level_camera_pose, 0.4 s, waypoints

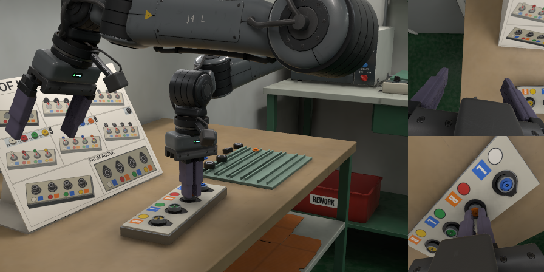R -26 384 1079, -1 100 0, 85 1 53, 10. L -250 202 852, -43 90 11, 58 18 80, 94. Base. Camera 430, 0 24 97, 100 0 0
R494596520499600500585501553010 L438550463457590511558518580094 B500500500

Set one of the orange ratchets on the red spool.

R494596520499600500585501553026 L438550463458590511558518580094
